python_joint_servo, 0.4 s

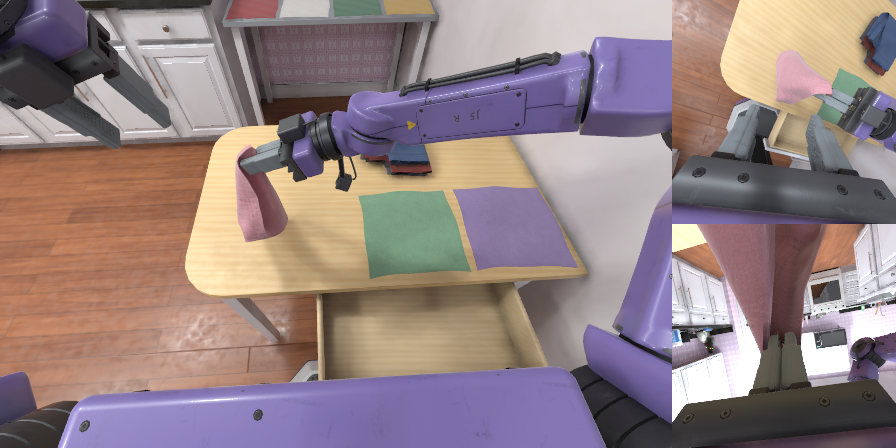R joints 129 24 53 108 42 -23 -98, 457 118 1096, 5 93 -38, -100 6 0, 5. L joints 110 60 118 113 57 142 22, 400 216 1224, 24 -17 -96, 24 -94 23, 55. Torso joints 731. Base. Head -3 58. Camera 119 -4 1433, 53 -3 -85, -5 -100 0
right.servo_j([2.253, 0.423, 0.922, 1.892, 0.734, -0.406, -1.712])
right.gripper.move(0.005)
left.servo_j([1.927, 1.048, 2.053, 1.981, 1.000, 2.486, 0.383])
left.gripper.move(0.055)
torso.move(0.731)
base.move(0.000, 0.000, 0.000)
head.move(-0.054, 1.012)

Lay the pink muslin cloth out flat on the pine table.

right.servo_j([2.520, 0.303, 0.757, 1.853, 0.735, -0.595, -1.439])
right.gripper.move(0.002)
left.servo_j([1.790, 1.166, 2.093, 1.928, 1.203, 2.383, 0.550])
